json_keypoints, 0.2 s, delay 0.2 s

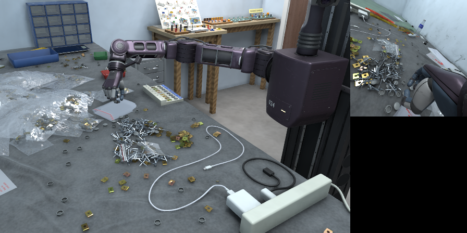R 601 -282 75, -14 11 -98, 63 78 -1, 2, tips 15 29 90, 15 50 92, 6 36 62, -8 34 55, -18 33 50. Base. Camera 726 705 512, -29 -84 -45, -95 32 1
{"arm": {"points": [618.6, -294.8, 192.7, 594.4, -290.4, 74.7, 608.3, -273.1, 74.6], "thumb": [14.9, 28.5, 90.1], "index": [15.2, 50.3, 91.6], "middle": [5.6, 36.3, 62.3], "ring": [-8.1, 34.1, 55.4], "little": [-17.7, 32.7, 50.1]}, "base": [0.0, 0.0, 0.000]}

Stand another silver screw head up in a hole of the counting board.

{"arm": {"points": [632.8, -285.6, 153.1, 606.2, -278.4, 35.8, 619.9, -261.1, 35.8], "thumb": [14.8, 28.6, 90.1], "index": [14.8, 49.8, 91.5], "ring": [-8.1, 34.2, 54.8], "little": [-17.5, 32.8, 50.2]}, "base": [0.0, -0.1, 0.000]}
